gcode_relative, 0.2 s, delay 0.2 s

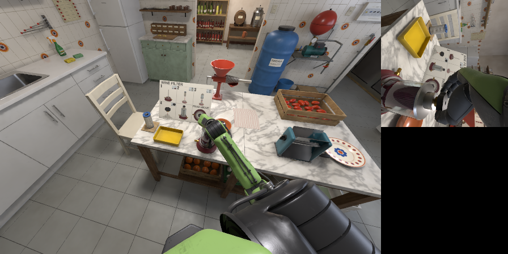R 547 -368 1020, 31 -69 -66, 91 40 1, 38, tips 15 20 125, 24 73 125, 6 73 126, -10 41 57. Base. Camera 120 -36 1566, 61 -30 -74, -44 -90 0

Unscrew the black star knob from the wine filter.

G91 G1 X1.2 Y-0.9 Z1.0 A13.4 B1.0 C-19.4 S44.5
M100 (thumb) -0.1 -1.1 -0.1
M100 (ring) 0.0 -0.5 2.0
